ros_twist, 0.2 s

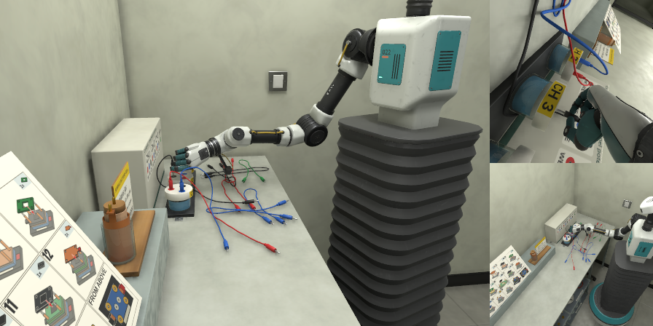R 621 -384 111, 83 -49 -26, 51 86 2, 0, tips 18 35 107, 18 55 109, 7 45 62, -11 44 55, -23 42 51. Base. Camera 896 735 512, -42 -85 -33, -90 45 0

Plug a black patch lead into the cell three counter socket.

twist: {linear: {x: 0.002, y: 0.000, z: -0.020}, angular: {x: 0.00, y: 0.00, z: 0.00}}
gripper: {position: 0.000}
thumb: {thumb_x: 0.000, thumb_y: 0.000, thumb_z: 0.000}
index: {index_x: 0.000, index_y: 0.000, index_z: 0.000}
middle: {middle_x: 0.000, middle_y: 0.000, middle_z: 0.000}
ring: {ring_x: 0.000, ring_y: 0.000, ring_z: 0.000}
little: {little_x: 0.000, little_y: 0.000, little_z: 0.000}
cmd_vel: {linear: {x: 0.000, y: 0.000}, angular: {z: 0.00}}
